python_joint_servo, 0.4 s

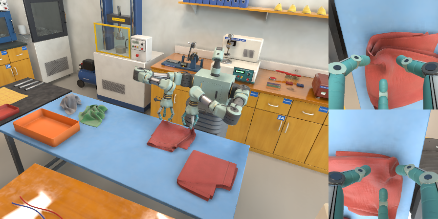R joints 103 57 -95 140 -122 107 79, 357 -236 84, 13 0 -99, -86 50 -11, 53, tips 0 -34 147, 30 17 147, -30 17 147. L joints 89 5 -80 119 -138 128 98, 354 -44 85, 11 0 -99, 85 51 10, 55, tips 0 35 147, 30 -18 147, -31 -18 147. Torso joints 248. Base. Camera 1620 341 940, -79 -37 -50, -45 89 5
right.servo_j([1.803, 0.991, -1.652, 2.452, -2.128, 1.860, 1.387])
right.gripper.move(0.053)
right.move_thumb(0.000, -0.034, 0.147)
right.move_index(0.030, 0.017, 0.147)
right.move_middle(-0.030, 0.017, 0.147)
left.servo_j([1.556, 0.090, -1.388, 2.074, -2.400, 2.227, 1.710])
left.gripper.move(0.055)
left.move_thumb(0.000, 0.035, 0.147)
left.move_index(0.030, -0.018, 0.147)
left.move_middle(-0.031, -0.018, 0.147)
torso.move(0.248)
base.move(0.000, 0.000, 0.000)

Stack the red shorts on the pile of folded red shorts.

right.servo_j([1.896, 0.960, -1.641, 2.230, -2.015, 1.943, 1.198])
right.gripper.move(0.057)
right.move_thumb(0.000, -0.037, 0.147)
right.move_index(0.031, 0.018, 0.147)
right.move_middle(-0.032, 0.018, 0.147)
left.servo_j([1.652, 0.119, -1.357, 1.891, -2.273, 2.204, 1.462])
left.gripper.move(0.057)
left.move_thumb(0.000, 0.037, 0.147)
left.move_index(0.031, -0.018, 0.147)
